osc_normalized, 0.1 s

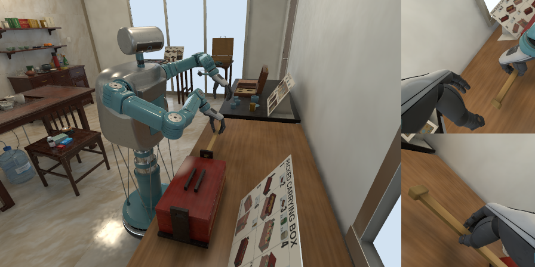R 480 25 140, 2 -1 -100, 100 1 2, 15, tips 15 35 126, 22 65 127, 4 65 127. L 470 194 275, 0 0 -100, -97 25 0, 68, tips 15 -5 124, 21 -88 125, 4 -88 126. Base. Camera 697 -975 664, -26 84 -47, 96 28 -3

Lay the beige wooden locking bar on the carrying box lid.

[0.001, -0.015, -0.001, 0.000, 0.000, 0.000, 0.99, 0.000, 0.000, 0.000, 0.000, 0.000, 0.000, 0.000, 0.000, 0.000, 0.000, 0.000, 0.000, 0.000, 0.000, 0.000, -0.43, 0.000, 0.000, 0.000, 0.000, 0.000, 0.000, 0.000, 0.000, 0.000, 0.000, 0.000, 0.000]
